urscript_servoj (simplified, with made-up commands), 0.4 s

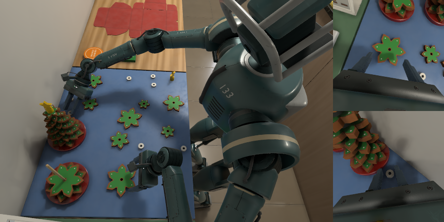R joints 68 21 -80 43 -58 41 -65, 686 -88 31, 40 68 -61, 86 -50 1, 33. L joints 56 60 -84 141 -154 85 86, 382 200 57, 57 3 -82, 6 -100 1, 85. Torso joints 367. Base. Camera 308 422 829, -5 -55 -84, -100 -1 6
right: servoj([1.1845, 0.3679, -1.3957, 0.7558, -1.0174, 0.7084, -1.1307])
right: rq_move(179)
left: servoj([0.9746, 1.0402, -1.4615, 2.4523, -2.6860, 1.4798, 1.5026])
left: rq_move(57)
set_torso([0.367])
set_base([0.000, 0.000, 0.0000])

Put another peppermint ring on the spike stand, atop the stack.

right: servoj([1.1629, 0.3408, -1.3787, 0.7062, -1.0071, 0.7128, -1.1762])
right: rq_move(214)
set_base([0.000, 0.000, -0.0001])
